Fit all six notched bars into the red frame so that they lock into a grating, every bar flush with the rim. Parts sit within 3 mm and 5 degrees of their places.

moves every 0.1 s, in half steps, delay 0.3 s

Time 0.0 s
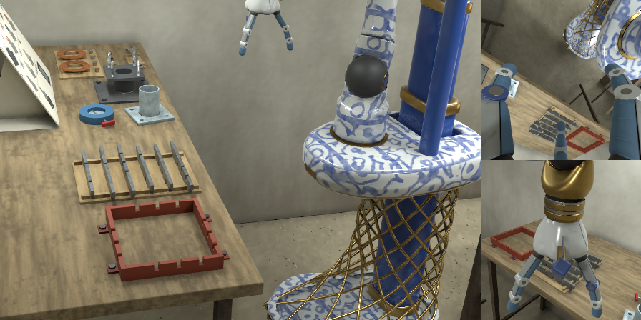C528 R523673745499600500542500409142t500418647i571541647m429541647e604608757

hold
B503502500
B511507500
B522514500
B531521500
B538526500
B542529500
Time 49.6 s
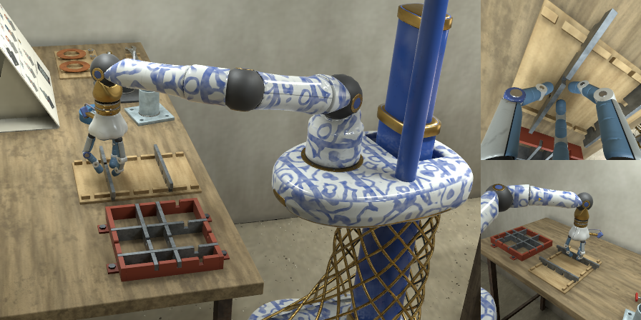C528 R433727660500600500596500529028t500478646i519511647m481511647e510662634

Rt500505500i495497499m505497499
Rt500505500i495497500m505497500
Rt500499500i496498500
Ri495497500m502499500
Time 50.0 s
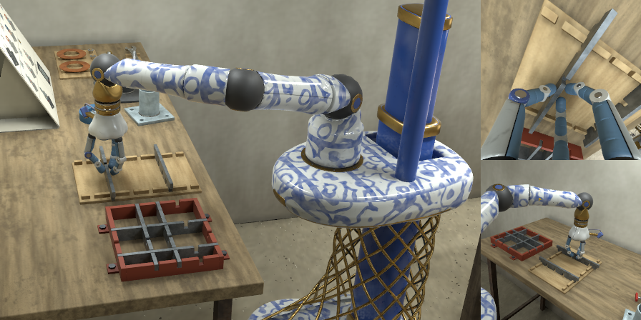C528 R433727660500600500596500529016t500483647i514507647m487508647e510662634

Ri495497499m499500499
Ri495497500
Rt500506498i494496496m506496497
Rt500517492i481488486m520488488
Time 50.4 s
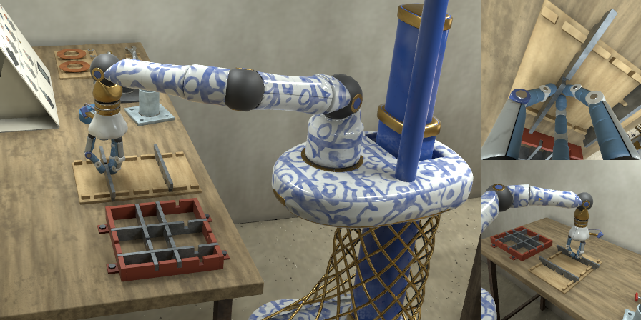C528 R433727660500600500596500528010t500483647i509505647m490506647e510661634

Rt500526484i471482473m530483476
Rt500528482i470481470m531482472
Ri470481470
R500490500
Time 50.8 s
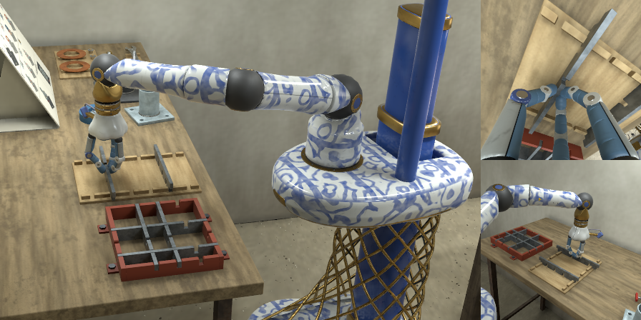C528 R433727660500600500596500529003t500485646i505504646m494504645e510662634

R500478500
R500460500
R502446500498498500500
R506438495498490500500
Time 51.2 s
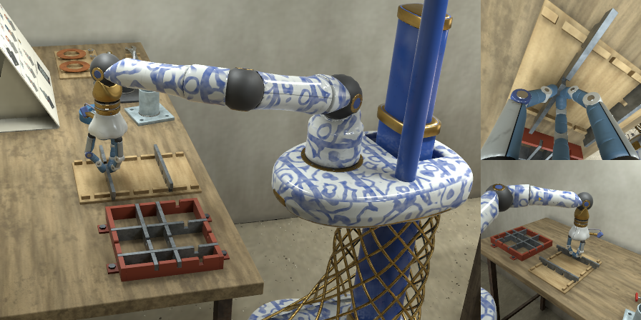C528 R433727660500600500596500529002t500486646i504504645m495504644e510661634

R511442485500478500500e514476497
R523456470500460500500
R532470459500442500500
R540482451500428500500
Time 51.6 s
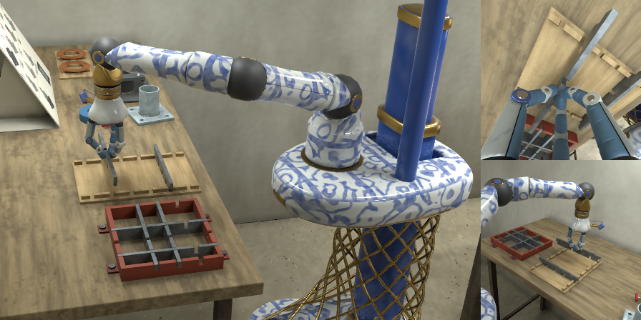C528 R434716659500600499594500533002t500486646i504504645m495504644e511656635

R545492446498422498500e545478468
R545498442498418498500
R545498444500416498500
R545498444500416498500
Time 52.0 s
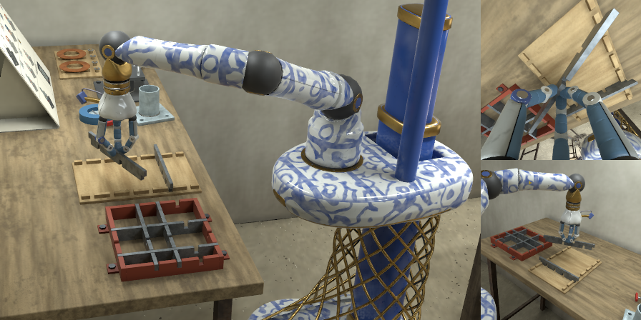C528 R441711650500600499570500571002t500486646i504504645m495504644e518650631

R545496444500418498500e548478480
R545496442500418498500e548480482
R545498442500416498500e547478486
R545498444498416498500e545478490
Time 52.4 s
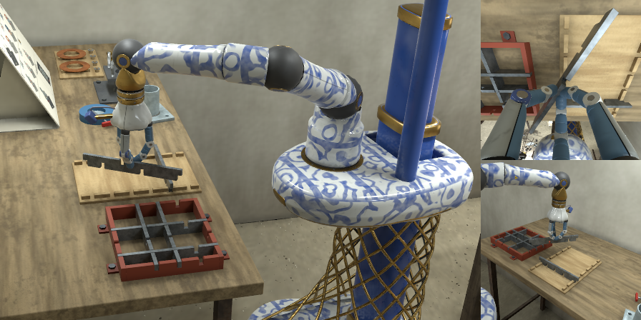C528 R451711638501600500516500599002t500486646i504504645m495504644e528645625

R545496444498418498500
R545496442500418498500
R545498444500418498500
R545502444500416498500e540482498
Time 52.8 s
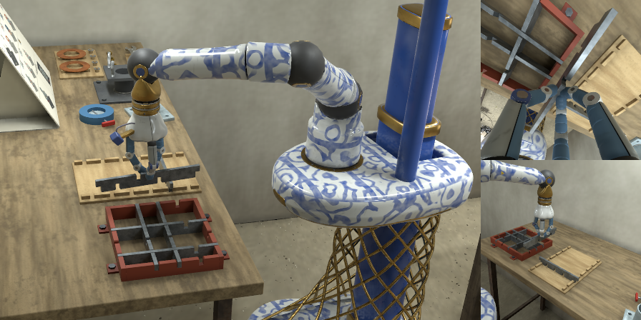C528 R461711626502600501456500590002t500486646i504504645m495504644e539641622

R545504444500416498500e538486497
R545510442500418498500e536488497
R545514444500420498500
R541514449500426500500
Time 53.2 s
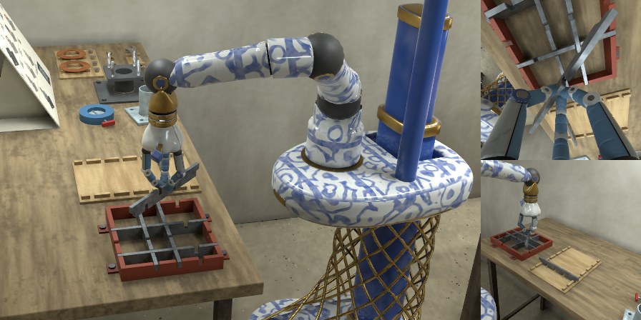C528 R471712614502600503412500547002t500486646i504504645m495504644e548636621

R536512455500434500500
R527508466500450500500
R518506479500468498500
R509502491500486498500
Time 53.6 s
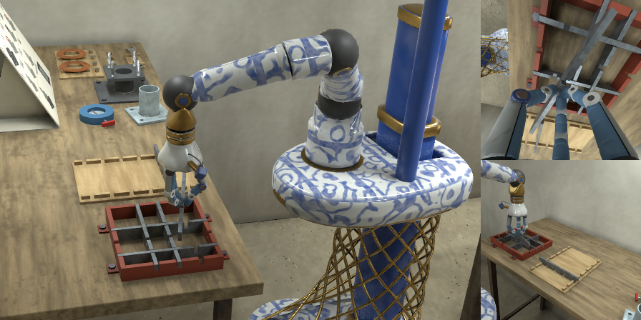C528 R480715603500600504400500492002t500486646i504504645m495504644e555634621

R502498498500496500500
hold
hold
hold
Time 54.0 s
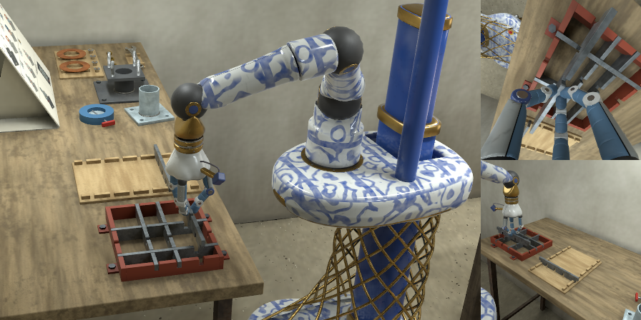C528 R483717599500600504404501471002t500486646i504504645m495504644e558632621

R500504502500502500500
R500514502
R500522502500502498500
R500524500e497516488
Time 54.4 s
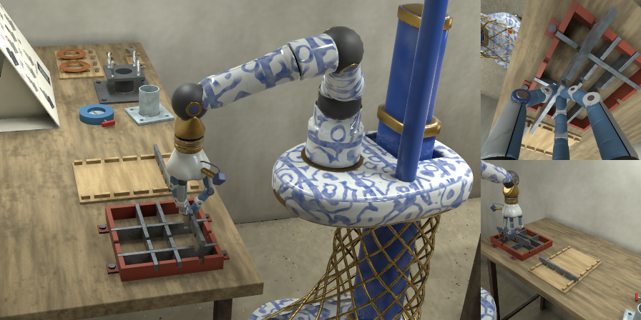C528 R483717599499600504404500471002t500486646i504504645m495504644e558632621

R498524500
R500520500
R500514500
R502508498
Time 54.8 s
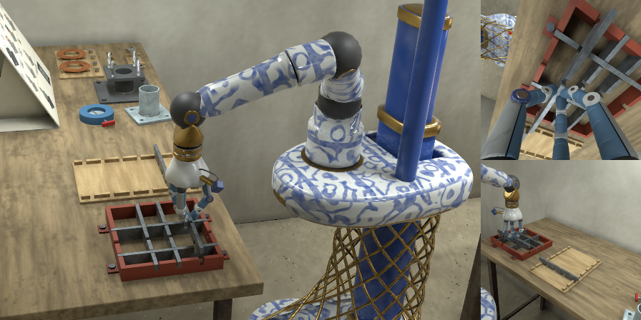C528 R483722599500600504404501472002t500486646i504504645m495504644e557635620

R502508498
R500512500
R500514502
R500512502
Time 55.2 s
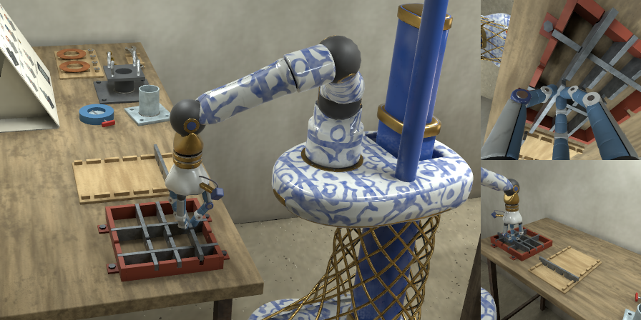C528 R483725598500600504404501473002t500486646i504504645m495504644e556636619

R500506502
hold
hold
hold
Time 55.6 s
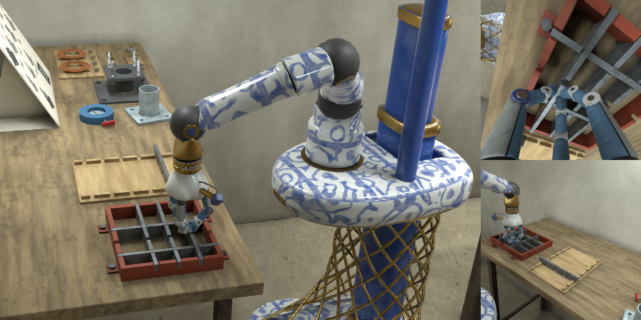C528 R483729599500600504404501472002t500486646i505504645m495504644e556638618

R502498500t500494498i504501501m497501502
Rt500490497
Rt500491496m497501502
Rt500489499
Rt500497502i502500500m498500501
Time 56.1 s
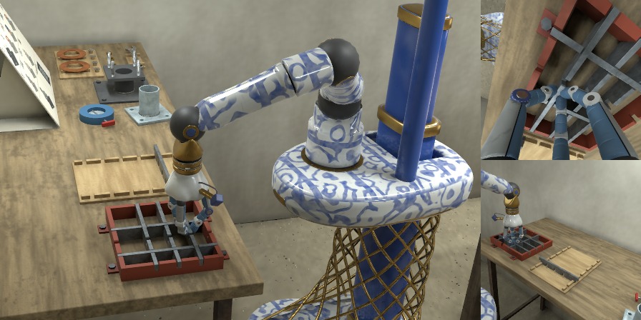C528 R483729599500600504404501473003t500484646i505503646m494504645e556638618

Rt500501504i502500501m497500502
Ri502499501
R500500502m496499502
Rt500501500i500498500m497498501
